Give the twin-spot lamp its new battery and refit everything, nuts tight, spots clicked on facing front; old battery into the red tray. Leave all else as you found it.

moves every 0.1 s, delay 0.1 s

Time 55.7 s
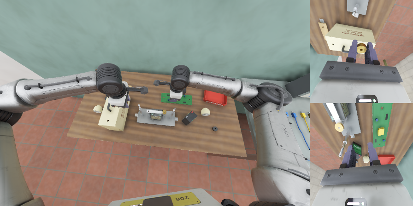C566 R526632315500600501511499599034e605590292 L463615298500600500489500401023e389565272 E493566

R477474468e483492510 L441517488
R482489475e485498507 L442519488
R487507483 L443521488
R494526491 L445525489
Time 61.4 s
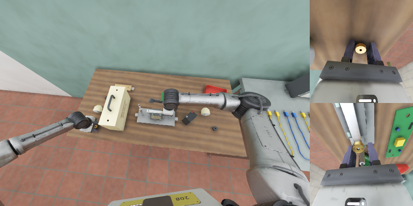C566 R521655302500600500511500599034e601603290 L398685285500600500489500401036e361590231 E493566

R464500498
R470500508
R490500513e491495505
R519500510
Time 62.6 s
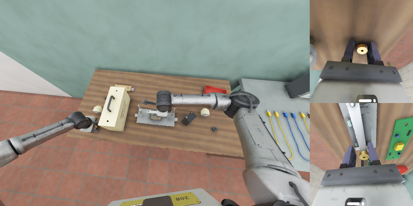C566 R511656302500600500511500599034e592605293 L398686285500600500489500401036e361590231 E493566

R538500501
R531500492
R510500487
R482500489e485502506
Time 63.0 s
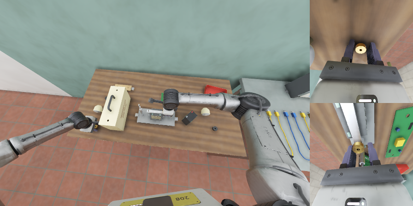C566 R521656302500600500511500599034e601604290 L398686285500600500489500401036e361590231 E493566

R470500496
R482499501
R502498504499500501466
R511499503
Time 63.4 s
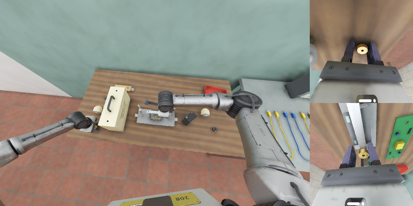C566 R513655301500600500511500599034e595604292 L397685285500600500489500401036e361590231 E493566

R507499502500500500500
hold
R498500500
hold
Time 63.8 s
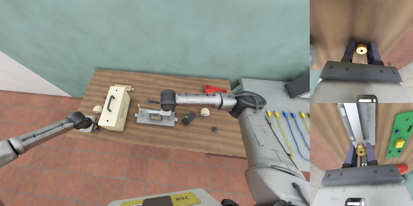C566 R516655302500600500511500599025e597604291 L398686285500600500489500401036e361590231 E493566

R499500500
R499497500
R499495500
R499496500
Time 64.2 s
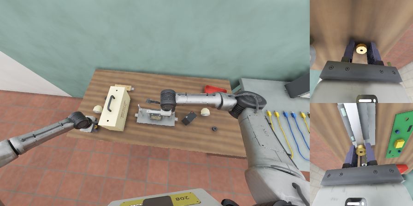C566 R516655302500600500511500599025e597603292 L398686285500600500489500401036e361590231 E493566

R499498500
hold
hold
R499488500 L499486500
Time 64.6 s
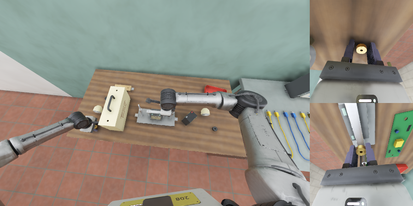C566 R516654302500600500511500599025e597603292 L398686285500600500489500401036e361590231 E493566

R499474500 L499470500
R499459500 L501455501
R500450500 L504446501
R501446501 L510442502
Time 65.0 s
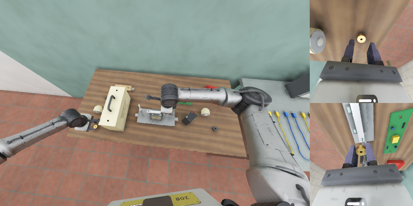C566 R516641302500600500511500599025e598598293 L398671285500600500489500401036e359585228 E493566

R502450500 L516442503
R509464498 L524444504e499482504
R518480496 L531447504e502484512
R532498492e531494487 L539452505e506487520
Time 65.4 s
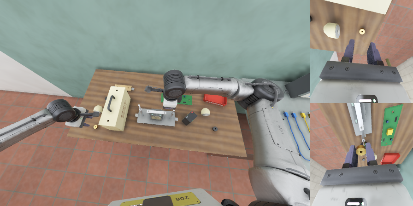C566 R519623301500600500511500599025e599588296 L406647287500600500489500401036e357577225 E493566

R543512488e543500477 L544457506e510489529
R550522487e549505469 L549462508e515490535
R551527487 L552466508e519491542
R551531487 L554471509e524490546
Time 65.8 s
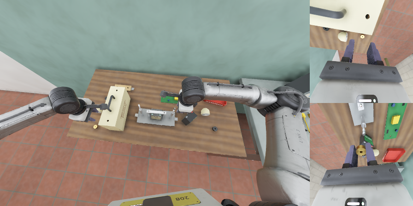C566 R537628296500600500511500599025e615588287 L425628289500600500489500401036e360572236 E493566

R550533486 L556475509e528490548
R548534487 L558479509
R547535487 L559482509
R546537488 L559484509
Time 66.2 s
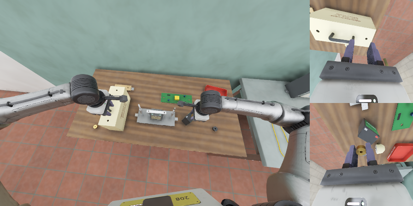C566 R558642291500600500511500599025e634589269 L449618293500600500489500401036e373568257 E493566

R544540488 L559486509e545491542
R540544489 L560488509e549489539
R536546491 L560491510
R528549493 L560494509
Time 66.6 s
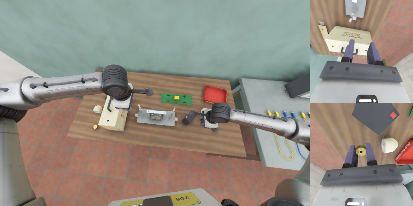C566 R576661286500600500511500599025e645588252 L474612297500600499489499401036e392564275 E493566

R520548494 L560496509
R511542496 L559504509
R504531499 L556513509
R500522500e498507502 L542527507e541513512
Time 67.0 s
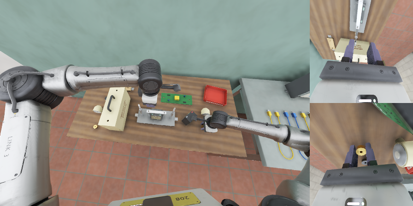C566 R584679284500600500511500599025e646593248 L500612301499600499489499401036e417564287 E493566

R499515500e496505505 L526540504
R499508500 L511552502
L503560501
L499560500
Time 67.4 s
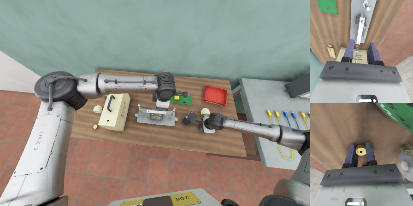C566 R584685284500600500511500599025e644596250 L510631302500600499489499401036e430573291 E493566

L499557500
L499545500e504523497
R500500500 L499533500
L499521500
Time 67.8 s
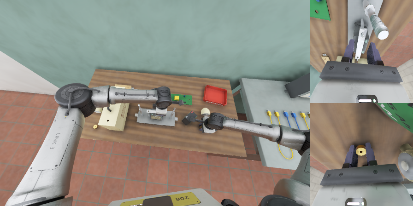C566 R584685284500600500511500599025e644596250 L510652302500600499489499401036e432586289 E493566

R500500500500500500512 L500516500501500500464
L500508500
L500502500500500500500
hold
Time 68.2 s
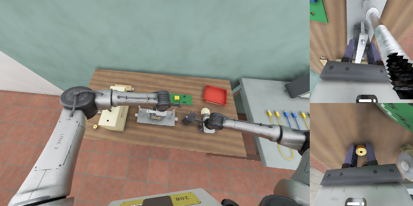C566 R584685284500600500511500599031e644596250 L510658302500600500489500401036e433590289 E493566

hold
hold
hold
hold
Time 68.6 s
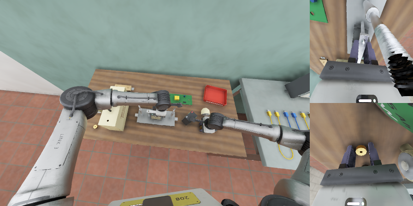C566 R584685284500600500511500599037e644596250 L510658302500600500489500401017e432590289 E493566

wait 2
R500487500500500500530 L500490500
R499471501 L500479500
R496456502 L500469500
R491448502 L500462500
